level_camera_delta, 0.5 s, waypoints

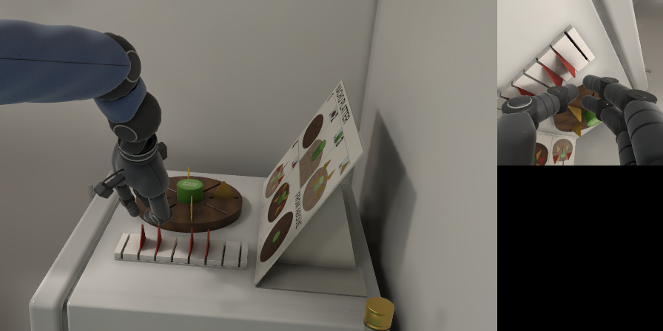R -152 518 985, -2 85 53, -70 -39 60, 4, tips 0 -14 176, 15 13 178, -15 12 178. Camera 607, 2 39 92, 100 -6 0

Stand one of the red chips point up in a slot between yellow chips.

R501524499500500500501t500500500i500500500m500500500
